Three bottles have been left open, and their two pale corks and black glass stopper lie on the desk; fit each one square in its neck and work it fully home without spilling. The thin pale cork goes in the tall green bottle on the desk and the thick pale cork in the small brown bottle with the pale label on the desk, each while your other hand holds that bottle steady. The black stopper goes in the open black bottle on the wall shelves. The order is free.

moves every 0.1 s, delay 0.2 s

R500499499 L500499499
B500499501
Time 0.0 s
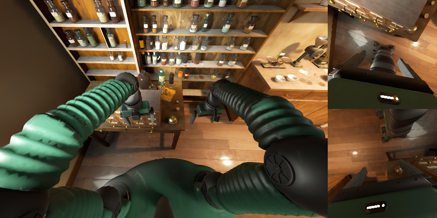C556 R557644322500600500401500489110e551542252 L473630314500600500599500511110e455542240

B501495503
B502489505
B503483508
B503478510
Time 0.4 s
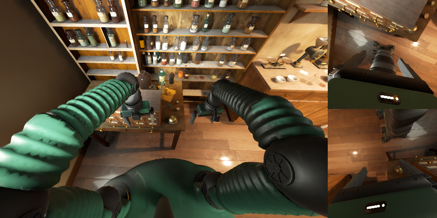C556 R558644322500600500401500489110e552542252 L474630314500600500599500511110e455542241

B504473513
R503499499 L503498499 B505468516
B506463518
B507458520
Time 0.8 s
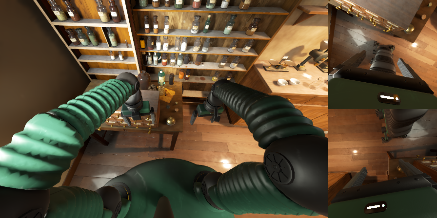C556 R558644322500600500401500489110e551542251 L474630314500600500599500511110e454542241

B508454522
B508450524
B509447526
B510443528
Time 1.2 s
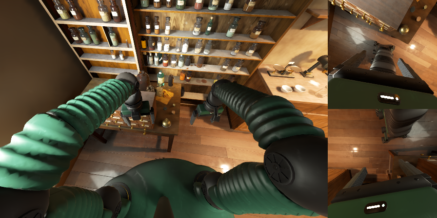C556 R558644322500600500401500489110e550542251 L474630314500600500599500511110e453542241

B511440529
B511437531
B511434532
B512432533
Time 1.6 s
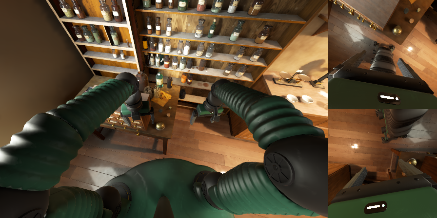C556 R558644322500600500401500489110e549542251 L474630314500600500599500511110e452542241

B513430534
B513429535
B512428535
B513428535
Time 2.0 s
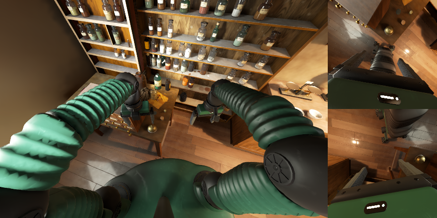C556 R557644322500600500401500489110e548542251 L473630314500600500599500511110e451542241

B513427535
B513428535
B513428535
B513429534
